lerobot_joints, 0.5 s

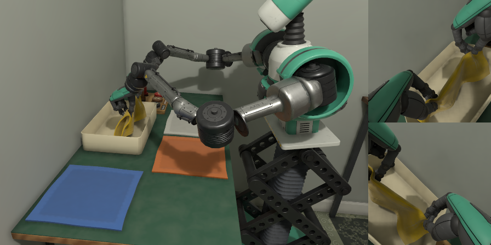R joints 73 43 -58 97 49 -76 39, 614 -173 131, 0 -2 -100, 99 11 0, 0, tips 17 43 122, 23 59 126, 8 57 124, -10 43 56, -22 42 51. L joints 78 22 -64 81 55 -68 34, 623 -8 121, -5 -13 -99, -93 37 0, 0, tips 15 -34 125, 25 -48 125, 8 -50 125, -10 -43 56, -22 -42 51. Torso joints 219. Base. Camera 397 945 557, 1 -90 -44, -100 -3 4
{"right_j1.pos": 73.2, "right_j2.pos": 43.5, "right_j3.pos": -58.1, "right_j4.pos": 96.6, "right_j5.pos": 48.8, "right_j6.pos": -76.4, "right_j7.pos": 38.6, "right_grip.pos": 0, "right_thumb_x.pos": 17.0, "right_thumb_y.pos": 43.2, "right_thumb_z.pos": 122.2, "right_index_x.pos": 23.1, "right_index_y.pos": 58.8, "right_index_z.pos": 125.8, "right_middle_x.pos": 7.7, "right_middle_y.pos": 56.6, "right_middle_z.pos": 124.4, "right_ring_x.pos": -10.1, "right_ring_y.pos": 42.8, "right_ring_z.pos": 56.1, "right_little_x.pos": -22.0, "right_little_y.pos": 41.9, "right_little_z.pos": 51.1, "left_j1.pos": 77.9, "left_j2.pos": 22.3, "left_j3.pos": -64.1, "left_j4.pos": 81.4, "left_j5.pos": 54.7, "left_j6.pos": -67.6, "left_j7.pos": 34.1, "left_grip.pos": 0, "left_thumb_x.pos": 15.5, "left_thumb_y.pos": -33.6, "left_thumb_z.pos": 125.3, "left_index_x.pos": 24.9, "left_index_y.pos": -48.1, "left_index_z.pos": 125.1, "left_middle_x.pos": 7.5, "left_middle_y.pos": -49.6, "left_middle_z.pos": 125.2, "left_ring_x.pos": -9.8, "left_ring_y.pos": -43.5, "left_ring_z.pos": 55.6, "left_little_x.pos": -21.9, "left_little_y.pos": -42.1, "left_little_z.pos": 50.9, "t1.pos": 218.9, "forward.pos": 0.0, "left.pos": 0.0, "turn_left.pos": 0.0}

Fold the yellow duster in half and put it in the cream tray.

{"right_j1.pos": 73.4, "right_j2.pos": 40.7, "right_j3.pos": -60.8, "right_j4.pos": 89.2, "right_j5.pos": 47.8, "right_j6.pos": -71.3, "right_j7.pos": 36.7, "right_grip.pos": 0, "right_thumb_x.pos": 19.5, "right_thumb_y.pos": 70.2, "right_thumb_z.pos": 108.2, "right_index_x.pos": 20.1, "right_index_y.pos": 40.6, "right_index_z.pos": 117.7, "right_middle_x.pos": 5.7, "right_middle_y.pos": 43.1, "right_middle_z.pos": 117.4, "right_ring_x.pos": -10.3, "right_ring_y.pos": 43.0, "right_ring_z.pos": 55.7, "right_little_x.pos": -21.4, "right_little_y.pos": 41.3, "right_little_z.pos": 51.4, "left_j1.pos": 77.8, "left_j2.pos": 19.4, "left_j3.pos": -66.1, "left_j4.pos": 73.2, "left_j5.pos": 55.3, "left_j6.pos": -62.5, "left_j7.pos": 30.5, "left_grip.pos": 0, "left_thumb_x.pos": 16.9, "left_thumb_y.pos": -55.9, "left_thumb_z.pos": 117.2, "left_index_x.pos": 21.2, "left_index_y.pos": -39.4, "left_index_z.pos": 121.7, "left_middle_x.pos": 5.5, "left_middle_y.pos": -40.6, "left_middle_z.pos": 120.4, "left_ring_x.pos": -9.9, "left_ring_y.pos": -43.7, "left_ring_z.pos": 55.4, "left_little_x.pos": -21.6, "left_little_y.pos": -42.2, "left_little_z.pos": 51.0, "t1.pos": 218.7, "forward.pos": 0.1, "left.pos": 0.0, "turn_left.pos": 0.0}
